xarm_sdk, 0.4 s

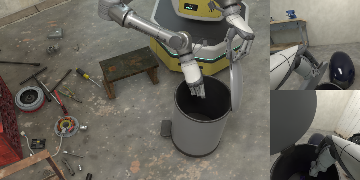R 638 80 383, 8 38 -92, 95 25 19, 19, tips 16 26 122, 17 75 124, 7 47 80, -11 43 71. L 625 159 607, 51 -10 -85, -45 -88 -16, 5, tips 16 -36 134, 25 -59 136, 6 -55 134, -11 -54 132. Camera 1463 49 1510, -56 -18 -81, -24 97 -5
right.set_servo_cartesian([638.3, 80.1, 383.3, 168.6, -19.9, 108.5])
right.set_gripper_position(152)
right.move_thumb(15.7, 26.3, 122.3)
right.move_index(17.4, 75.0, 123.5)
right.move_middle(6.6, 47.2, 79.9)
right.move_ring(-10.5, 43.4, 71.0)
left.set_servo_cartesian([625.3, 159.5, 607.0, -169.1, -29.6, -32.7])
left.set_gripper_position(45)
left.move_thumb(16.1, -35.6, 134.5)
left.move_index(25.0, -59.4, 135.8)
left.move_middle(6.4, -55.0, 133.6)
left.move_ring(-11.1, -53.6, 131.6)

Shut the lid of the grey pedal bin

right.set_servo_cartesian([640.9, 65.4, 387.4, 168.6, -19.9, 108.5])
right.set_gripper_position(229)
right.move_thumb(14.7, 18.3, 122.3)
right.move_index(16.4, 82.2, 123.5)
right.move_middle(6.2, 47.3, 80.4)
right.move_ring(-10.6, 43.4, 71.1)
left.set_servo_cartesian([625.3, 159.4, 606.8, -169.2, -29.5, -33.0])
left.set_gripper_position(25)
left.move_thumb(16.0, -34.5, 134.5)
left.move_index(24.9, -60.5, 135.8)
left.move_middle(6.4, -54.3, 133.7)
left.move_ring(-11.1, -53.5, 131.6)
